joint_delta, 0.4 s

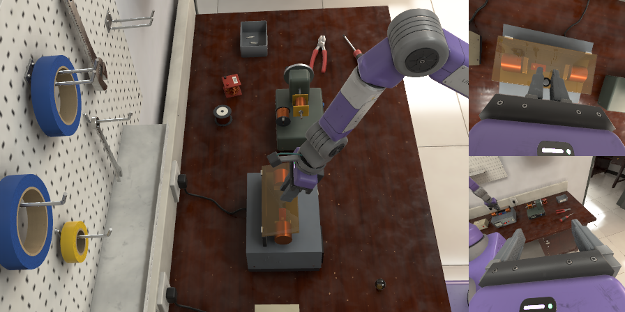R joints -1 11 -17 120 61 68 48, 405 -97 481, 20 92 -33, 98 -20 2, 94. L joints 93 25 2 112 36 1 142, 20 662 190, 0 39 -92, 100 0 0, 18. Torso joints 372. Camera -809 678 1408, 61 8 -79, 2 -100 -8

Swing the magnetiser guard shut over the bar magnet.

R500499500501500500500500 L517513520503499486495497
